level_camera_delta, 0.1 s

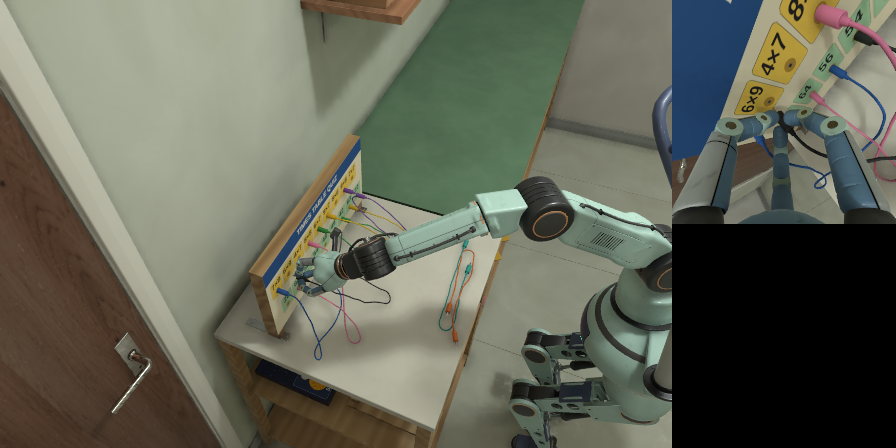R -139 1012 758, -68 66 32, 60 75 -28, 10, tips 0 -15 147, 12 2 144, -11 1 145. Base. Camera 1198, -4 73 68, 100 6 0

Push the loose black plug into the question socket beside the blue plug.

R494502504499499499490t500500500i485498492m515498493
